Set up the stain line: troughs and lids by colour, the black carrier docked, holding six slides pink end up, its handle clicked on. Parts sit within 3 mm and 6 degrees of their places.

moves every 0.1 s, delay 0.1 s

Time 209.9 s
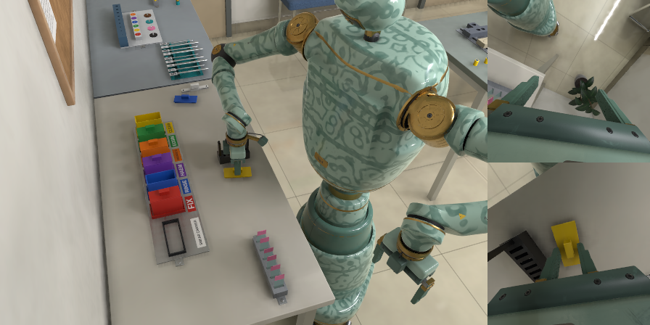C546 R496757492500600500509500400033e484691563 L591719370500600500554500416110e659642372

hold
hold
hold
R501499500
R500492500
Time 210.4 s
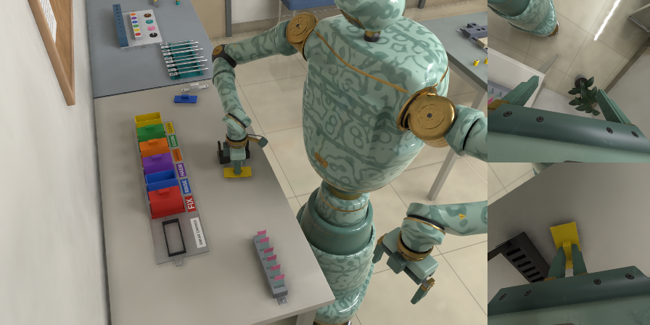C546 R496758492500600499509499400013e484691563 L591720370500600500554500416110e659642372

R499482501
R497468503
R493458505
R483452511501499500500
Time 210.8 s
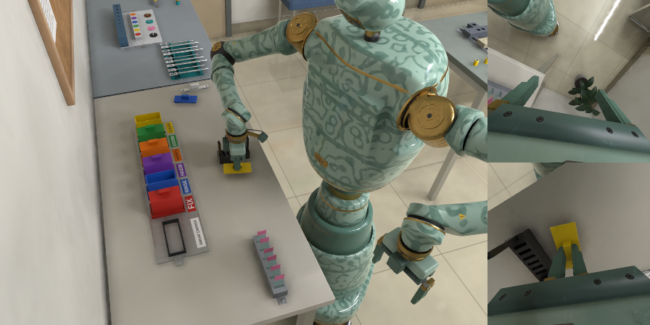C546 R496751493500600499509499400013e483687564 L591720370500600500554500416110e659642372

R473452517501498499500
R463461525500497499500
R455473530500497500500
R450486533500497500500
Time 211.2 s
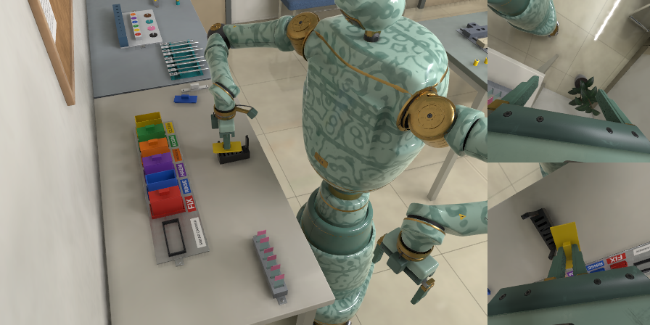C546 R487734498501600500512499401013e481674572 L591720370500600500554500416110e659642372

R448495534500496500500
R448499535500496501500
R448500535501496502500
R448501534501496501500
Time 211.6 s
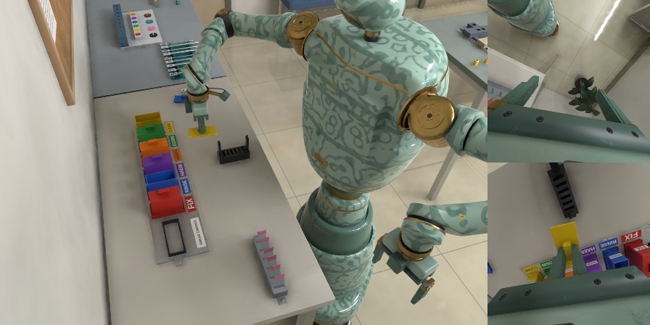C546 R464729513502600499517499402013e486668582 L591720370500600500554500416110e659642372

R448501534500496501500
R448501535500497501500
R448501535500497501500
R448503534501496501500
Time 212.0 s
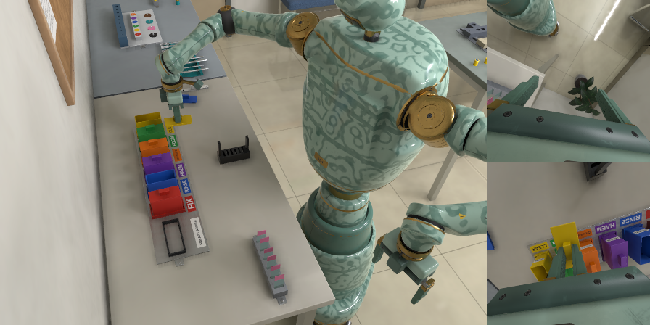C546 R442729527501600499523499403013e487667583 L590720370500600500554500416110e659642372

R449505533501496501500
R453508530501496501500
R459511527500497501500
R473514518501498502500
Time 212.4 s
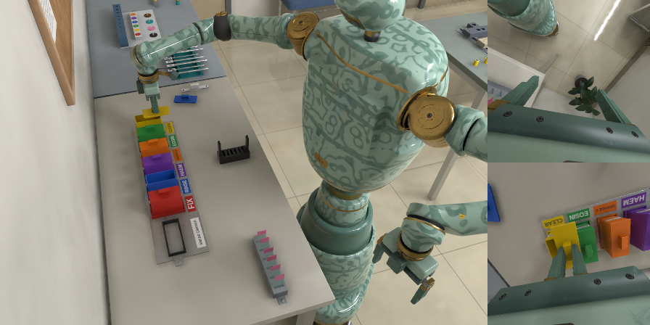C546 R420731541502600499528499404013e482670576 L590719370500600500554500416110e659642372

R486514509
R495509503501499501500
hold
hold
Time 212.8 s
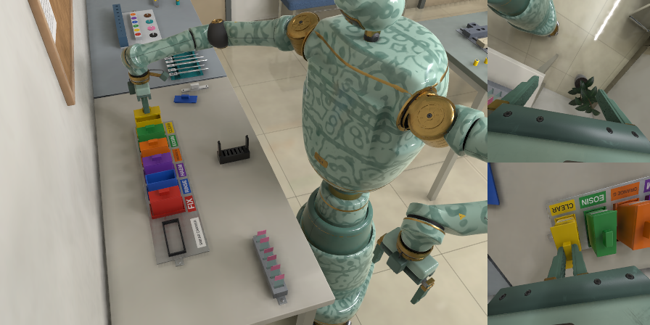C546 R412736546500600500530499405013e480673570 L590719370500600500554500416110e659642372

hold
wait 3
R499502499500500501500
R499504498
R500509499500500501500
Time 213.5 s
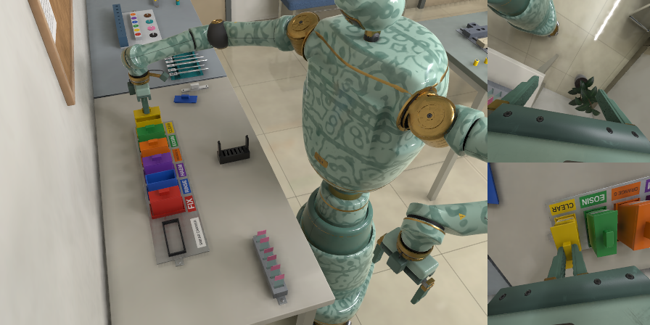C546 R412737546500600500530500405013e480673570 L590720370500600500554500416110e659642372

R500512500
R500511500
R500507500
hold
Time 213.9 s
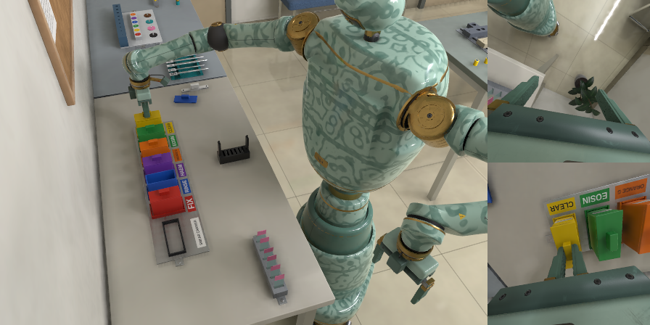C546 R412741546499600500530500405013e480675569 L590720370500600500554500416110e659642372

hold
hold
R500500500
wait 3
R500500501500500500511
hold
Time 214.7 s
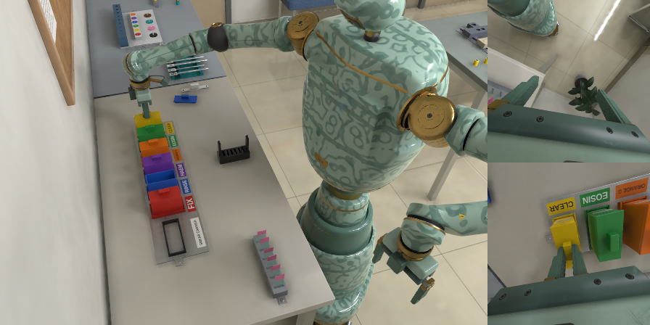C546 R412742545499600500530500405013e480675569 L591720370500600500554500416110e659642372

hold
hold
R501497500
R501492500
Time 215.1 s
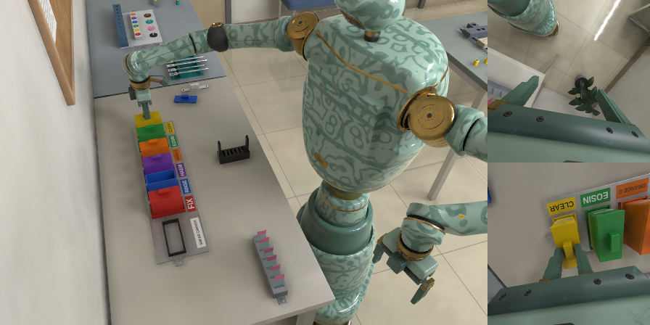C546 R412742546499600500530500405024e480675569 L590720370500600500554500416110e659642372

R503486505500501501508
R511481518500504501500
R519483532500506500500
R526494544500508499500
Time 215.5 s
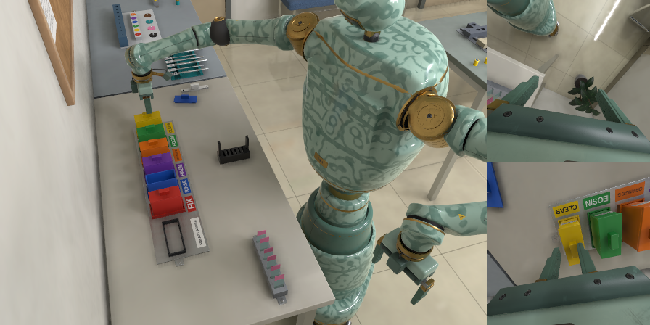C546 R415736550498600500527501404032e482672574 L590720370500600500554500416110e659642372

R529506551500509499500
R530514552500509499500
R530517551500509499500
R530518551500509500500
